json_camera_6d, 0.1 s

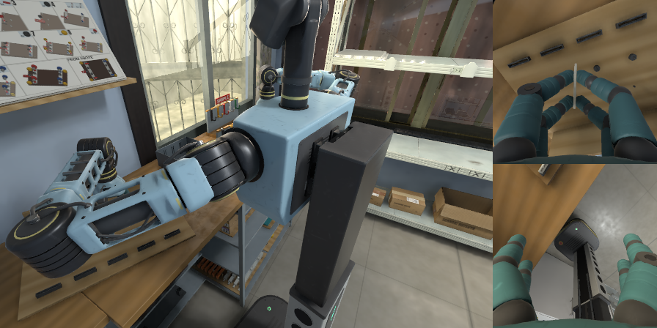R 82 -152 1033, 0 86 52, 99 -5 9, 112, tips 19 -66 131, 19 66 131, -19 66 131, -19 -66 131. L -397 153 749, 0 86 52, -96 14 -24, 0, tips 19 7 131, 19 -7 131, -19 -7 131, -19 7 131. Base. Camera 676, 0 -86 -52
{"right": {"position": [0.082, -0.152, 1.033], "rotation": [-0.103, -0.514, 0.852, 0.995, -0.050, 0.090], "gripper": 0.112, "thumb": [0.019, -0.066, 0.131], "index": [0.019, 0.066, 0.131], "middle": [-0.019, 0.066, 0.131], "ring": [-0.019, -0.066, 0.131]}, "left": {"position": [-0.397, 0.153, 0.749], "rotation": [0.274, 0.497, -0.824, -0.962, 0.138, -0.236], "gripper": 0.000, "thumb": [0.019, 0.007, 0.131], "index": [0.019, -0.007, 0.131], "middle": [-0.019, -0.007, 0.131], "ring": [-0.019, 0.007, 0.131]}, "base": [0.000, 0.000, 0.000]}

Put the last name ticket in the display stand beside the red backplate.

{"right": {"position": [0.082, -0.152, 1.032], "rotation": [-0.103, -0.514, 0.852, 0.995, -0.050, 0.090], "gripper": 0.112, "thumb": [0.019, -0.066, 0.131], "index": [0.019, 0.066, 0.131], "middle": [-0.019, 0.066, 0.131], "ring": [-0.019, -0.066, 0.131]}, "left": {"position": [-0.395, 0.151, 0.751], "rotation": [0.310, 0.490, -0.815, -0.951, 0.163, -0.264], "gripper": 0.001, "thumb": [0.019, -0.001, 0.128], "index": [0.019, 0.007, 0.125], "middle": [-0.019, 0.005, 0.125], "ring": [-0.019, -0.004, 0.125]}, "base": [0.000, 0.000, 0.000]}
